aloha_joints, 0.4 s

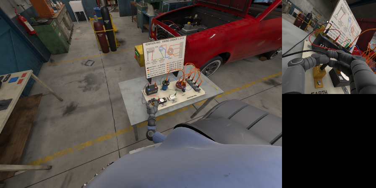R joints -20 21 -28 108 64 -4 68, 581 -391 900, 85 -52 -1, -43 -71 56, 0, tips 0 -10 157, 15 2 158, -15 7 160. Torso joints 913. Base. Camera 120 -38 1722, 56 -26 -79, -43 -90 0
[-0.341, 0.367, -0.491, 1.879, 1.121, -0.064, 1.191, 0.00, 0.000, -0.010, 0.157, 0.015, 0.002, 0.158, -0.015, 0.007, 0.160, 0.913, 0.000, 0.000, 0.000]

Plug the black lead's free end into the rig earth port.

[-0.343, 0.371, -0.490, 1.883, 1.115, -0.070, 1.193, 0.17, 0.000, -0.026, 0.159, 0.015, 0.025, 0.160, -0.015, 0.024, 0.160, 0.913, 0.000, 0.000, 0.000]
